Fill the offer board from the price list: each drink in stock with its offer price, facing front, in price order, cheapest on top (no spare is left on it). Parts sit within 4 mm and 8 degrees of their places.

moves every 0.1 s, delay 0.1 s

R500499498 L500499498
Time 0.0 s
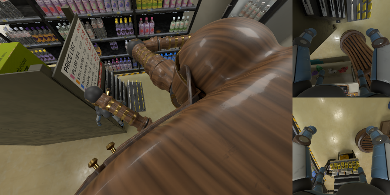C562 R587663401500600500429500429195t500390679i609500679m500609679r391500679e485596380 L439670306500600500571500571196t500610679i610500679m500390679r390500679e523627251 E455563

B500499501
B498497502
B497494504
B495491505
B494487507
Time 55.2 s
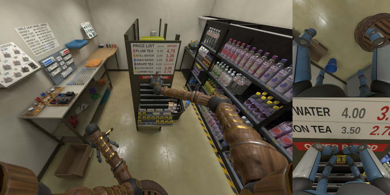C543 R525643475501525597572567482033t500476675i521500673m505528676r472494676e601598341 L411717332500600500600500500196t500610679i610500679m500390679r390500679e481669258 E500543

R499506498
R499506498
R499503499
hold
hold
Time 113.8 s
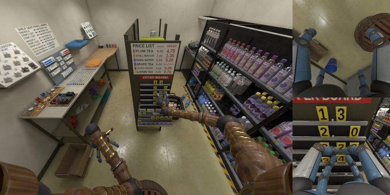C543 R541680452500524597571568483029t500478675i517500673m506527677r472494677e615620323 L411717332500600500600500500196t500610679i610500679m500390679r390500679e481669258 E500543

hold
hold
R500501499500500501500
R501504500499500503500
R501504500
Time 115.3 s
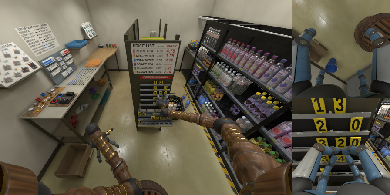C543 R542686454499524597569570483029t500478675i517500673m506527677r472494677e612624322 L411717332500600500600500500196t500610679i610500679m500390679r390500679e481669258 E500543

R499498498t500497501i504500501m496495497r505504497
R499497497t500490503i513500504m496504500r497504500
R499496495t500486504i518500506m496509502r491504502
R499496490t500492503i513500505m496507503r494504503
R497498483499500500500t500495501i509500502m496507502r493504502
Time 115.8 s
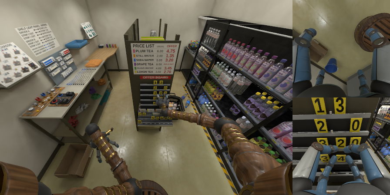C543 R541686453499524597569570483041t500469677i527500676m504530677r470496677e613624322 L411717332500600500600500500196t500610679i610500679m500390679r390500679e481669258 E500543

R493501475498500500500m497503501r497503501
R488508468498500499500i502500500
R483515463498500499500
R479520459497500500500
R478522458497500499500
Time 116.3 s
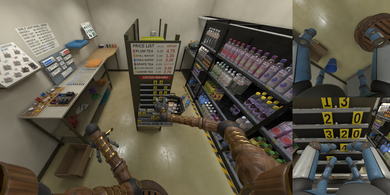C543 R537689439499527596570569481052t500464678i536500679m500536679r464500679e616627318 L411717332500600500600500500196t500610679i610500679m500390679r390500679e481669258 E500543

R477525459498500499500
R477527460498501499500
R477528462497501500500
R479528465497500500500
R482524472498500499500
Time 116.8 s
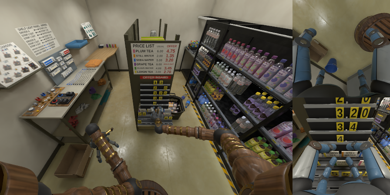C543 R525704417500532595570568477052t500464678i536500679m500536679r464500679e612637312 L411717332500600500600500500196t500610679i610500679m500390679r390500679e481669258 E500543

R485521479498500499500
R490516489497500499500
R495511496497500499500
R498505498
hold
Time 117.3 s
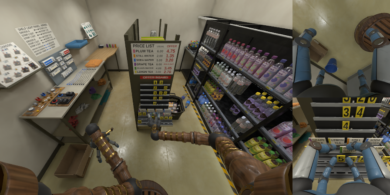C543 R519714408500537593571565474052t500464678i536500679m500536679r464500679e606642310 L411717332500600500600500500196t500610679i610500679m500390679r390500679e481669259 E500543

hold
hold
R500503505
R500506511500500501500
R499506511
R500503507t500502500i498500500m500497500r503500500
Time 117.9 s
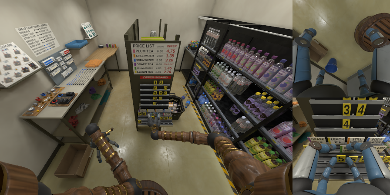C543 R518716410500537593571566474052t500464678i536500679m500536679r464500679e605643311 L411717332500600500600500500196t500610679i610500679m500390679r390500679e481669259 E500543

R500502502t500501500m500497499r503500499
Rt500503499i494500498m501493498r507500498
R500500499t500503498i494500497m500493497r507500497
Rt500504498i494500497r507500497
R499500499t500504499i495500498m499493497r508501497
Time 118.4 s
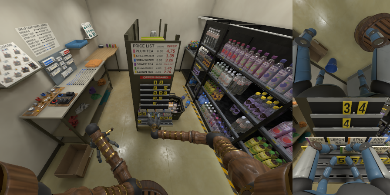C543 R519718412500537593570566474046t500467677i531500677m501532678r467499678e604643311 L411717332500600500600500500196t500610679i610500679m500390679r390500679e481669259 E500543

Ri496500499m499492497r508501497
R500498497503500500500t500503500i496500499m498491497r509502497
R500495496505500500500t500503499i496500499m498490496r510502496
R499491495505500500500i496500499m497491496r510503496
R499485496504500500500t500503498i496500498m496490495r510504495e503501497
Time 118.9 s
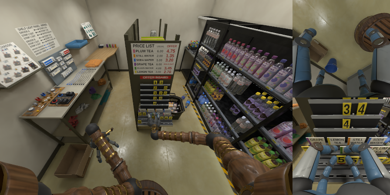C543 R519717411500534594571567476038t500472676i525500675m504529677r470496677e603644310 L411717332500600500600500500196t500610679i610500679m500390679r390500679e481669258 E500543

R501478498r510504495e507497499
R502472500502500500500
R504464502r509505496
R508458504501500500500
R514457508
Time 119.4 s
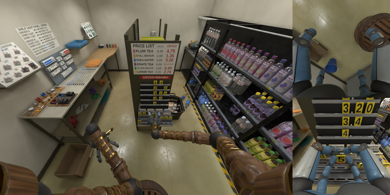C543 R519704411500530595570568479034t500475674i521500673m505528676r472494676e609641311 L411717332500600500600500500196t500610679i610500679m500390679r390500679e481669258 E500543

R518461511502500500500
R525467516
R529473520502500499500
R533481524
R534490526501500500500
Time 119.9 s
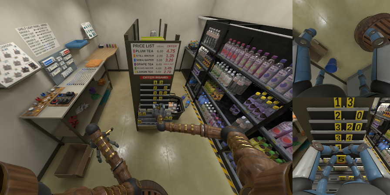C543 R531685419500528596571568480034t500475674i521500673m505528676r472494676e621629313 L411717332500600500600500500196t500610679i610500679m500390679r390500679e481669259 E500543

R534499528501500500500
R531506529502500500500e506496498
R528512531e499501500
R524516530501500500500
R517518526501500500500
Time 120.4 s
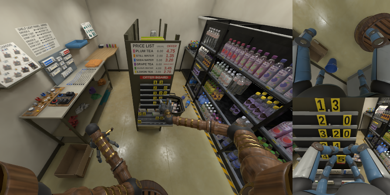C543 R550687437500525597571568482034t500475674i521500673m505528676r472494676e625624313 L411717332500600500600500500196t500610679i610500679m500390679r390500679e481669258 E500543

R509518521
R503513513501499500500
R500508507
R499503502501500500500
hold
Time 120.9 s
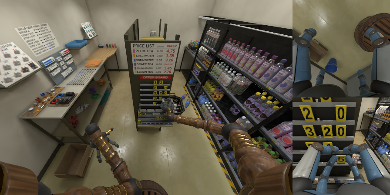C543 R554694446499524597571569484034t500475674i521500673m505528676r472494676e621626314 L411717332500600500600500500196t500610679i610500679m500390679r390500679e481669258 E500543

hold
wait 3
R499499499
R499500499500500499500
R498501501499500496500
R497502502499501496500
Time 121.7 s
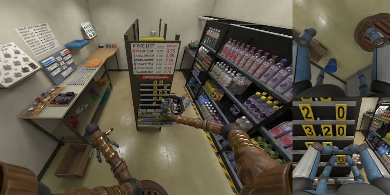C543 R554695446500523597571568484034t500475674i521500673m505528676r472494676e620627314 L411717332500600500600500500196t500610679i610500679m500390679r390500679e481669258 E500543

R498503502499501498500
R499504501
R499504500
R499505498
R499506498
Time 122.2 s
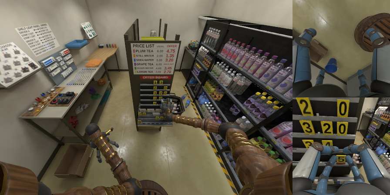C543 R554697447502525597573566482034t500475674i521500673m505528676r472494676e617627316 L411717332500600500600500500196t500610679i610500679m500390679r390500679e481669258 E500543

R499505499
R499502499
hold
hold
hold
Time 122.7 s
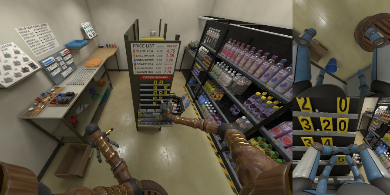C543 R554699447501525597573566482034t500475674i521500673m505528676r472494676e617628316 L411717332500600500600500500196t500610679i610500679m500390679r390500679e481669258 E500543

Rt500499501i501500501m496492497r507504497
R499498497t500495502i506500503m496498499r501504499
R499496494t500491504i512500505m496505502r494504502
R499495490t500490504i513500505m496508503r492504503
R496496483499500500500i510500503m496508502r492505502
R492498476498500500500t500497501m498505501r495503501
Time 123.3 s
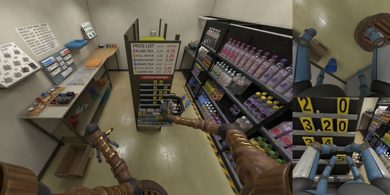C543 R554698445501525597573566482045t500467678i531500677m502532678r468497678e618628315 L411717332500600500600500500196t500610679i610500679m500390679r390500679e481669258 E500543

R488502470498500500500m499501500r498502500
R483506467498500501500
R481509467498500501500
R480509468498500501500
R480511469498500501500
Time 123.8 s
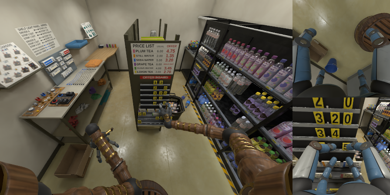C543 R547701430501529596573566479052t500464679i536500679m500536679r464500679e621631310 L411717332500600500600500500196t500610679i610500679m500390679r390500679e481669258 E500543

R479512469497500500500
R479513470497500500500
R479515471498500501500
R480515475498500501500
R482515479497500500500
